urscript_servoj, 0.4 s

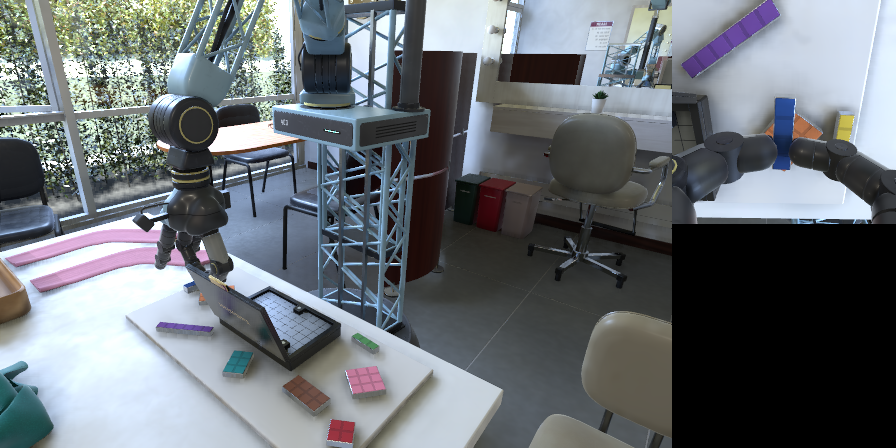R joints -44 46 -20 108 30 31 88, 617 293 62, 0 0 -100, 7 -100 0, 8, tips 0 -17 158, 30 111 168, 0 14 160, -30 111 168. Torso joints 562. Base. Camera 887 933 438, -63 -68 -38, -74 68 1
servoj([-0.7604, 0.8109, -0.3567, 1.8902, 0.5280, 0.5366, 1.5431])
rq_move(242)
set_thumb([0.000, -0.017, 0.158])
set_index([0.030, 0.111, 0.168])
set_middle([0.000, 0.014, 0.160])
set_ring([-0.030, 0.111, 0.168])
set_torso([0.562])
set_base([0.000, 0.000, 0.0000])

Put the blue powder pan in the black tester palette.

servoj([-0.9520, 0.8214, -0.3839, 1.8480, 0.5271, 0.5847, 1.7238])
rq_move(255)
set_thumb([0.000, -0.016, 0.157])
set_index([0.030, 0.117, 0.163])
set_middle([0.000, 0.011, 0.159])
set_ring([-0.030, 0.117, 0.163])
set_base([0.000, 0.000, -0.0003])
